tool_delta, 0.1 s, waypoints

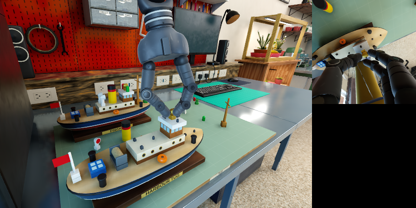R 42 143 340, 20 97 -12, 98 -18 13, 8, tips 0 -16 177, 15 19 178, -15 8 175. Camera 1174, 1 36 93, 100 -3 0

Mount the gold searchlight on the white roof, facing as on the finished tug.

R505506486500500500515t500493499i500504500m500511502
